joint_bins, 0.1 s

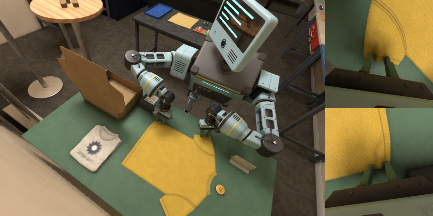R joints -48 126 63 135 68 -73 89, 410 -224 15, 22 -2 -97, -7 -100 0, 32. L joints 114 21 -98 132 70 -98 139, 354 76 17, 22 13 -97, 48 -88 -1, 33. Torso joints 352. Base. Camera 912 -56 900, -56 -19 -81, -45 89 10

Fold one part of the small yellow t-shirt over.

128 129 128 128 128 128 128 63 128 128 128 128 128 128 128 64 128 128 128 128
